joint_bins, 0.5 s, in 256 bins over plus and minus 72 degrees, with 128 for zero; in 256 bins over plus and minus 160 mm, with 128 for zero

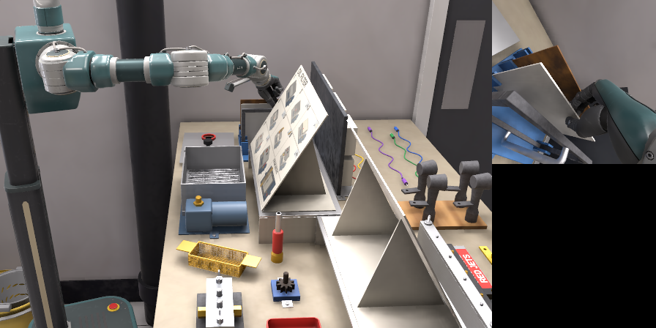R joints 94 25 -107 67 97 -31 -41, 730 -24 153, 49 -14 -86, 28 96 0, 0, tips 15 38 124, 24 53 125, 6 53 125, -10 40 66, -21 39 59. Torso joints 785. Base. Camera 34 -1658 810, 30 84 -44, 94 -34 1

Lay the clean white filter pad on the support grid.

136 129 128 132 131 123 130 1 129 135 125 127 124 126 128 124 126 128 128 125 129 127 126 128 128 128 128
